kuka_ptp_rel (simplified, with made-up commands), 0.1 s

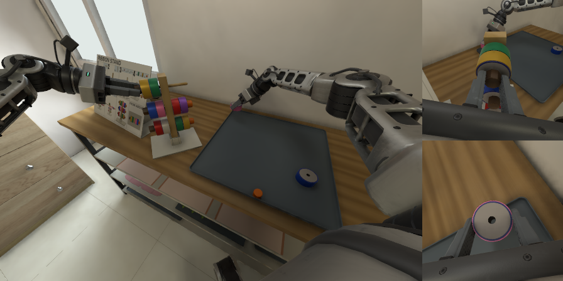R joints 90 48 -104 45 -51 50 -40, 659 -400 77, 54 33 -77, 42 -90 -9, 55. L joints 79 22 -57 55 -55 69 -78, 597 16 244, 5 -94 -34, -97 3 -24, 22. Torso joints 335. Base. Head -23 42. Camera 117 -33 415, 69 -29 -67, -39 -92 0

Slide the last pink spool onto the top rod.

R: PTP_REL {A1 1.68, A2 0.18, A3 -0.75, A4 1.42, A5 -0.06, A6 1.38, A7 5.58}
R: GRIP(45.3)
L: GRIP(0.0)
